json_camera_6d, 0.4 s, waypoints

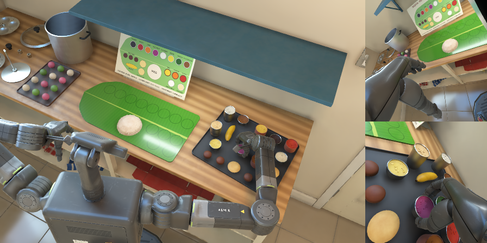R 272 127 1488, -3 59 80, -23 -79 57, 48, tips 15 15 125, 23 78 126, 6 79 125, -9 40 60, -21 39 54. L -418 80 1155, -3 60 80, -11 79 -60, 96, tips 15 12 123, 21 -106 124, 4 -106 125, -13 -107 122, -28 -104 102. Base. Camera 1307, 3 -60 -80
{"right": {"position": [0.272, 0.127, 1.488], "rotation": [-0.972, 0.169, -0.165, -0.234, -0.787, 0.570], "gripper": 0.048, "thumb": [0.015, 0.015, 0.125], "index": [0.023, 0.078, 0.126], "middle": [0.006, 0.079, 0.125], "ring": [-0.009, 0.040, 0.060], "little": [-0.021, 0.039, 0.054]}, "left": {"position": [-0.418, 0.080, 1.155], "rotation": [0.993, 0.106, -0.044, -0.111, 0.792, -0.600], "gripper": 0.096, "thumb": [0.015, 0.012, 0.123], "index": [0.021, -0.106, 0.124], "middle": [0.004, -0.106, 0.125], "ring": [-0.013, -0.107, 0.122], "little": [-0.028, -0.104, 0.102]}, "base": [0.000, 0.000, 0.000]}

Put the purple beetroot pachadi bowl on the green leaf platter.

{"right": {"position": [0.273, 0.113, 1.469], "rotation": [-0.972, 0.170, -0.164, -0.234, -0.787, 0.570], "gripper": 0.034, "thumb": [0.016, 0.028, 0.123], "index": [0.023, 0.072, 0.125], "middle": [0.006, 0.072, 0.124], "ring": [-0.010, 0.041, 0.058], "little": [-0.021, 0.040, 0.052]}, "left": {"position": [-0.418, 0.081, 1.155], "rotation": [0.993, 0.105, -0.045, -0.111, 0.793, -0.600], "gripper": 0.096, "thumb": [0.015, 0.012, 0.123], "index": [0.021, -0.106, 0.124], "middle": [0.004, -0.106, 0.125], "ring": [-0.013, -0.107, 0.122], "little": [-0.028, -0.104, 0.102]}, "base": [0.000, 0.000, 0.000]}
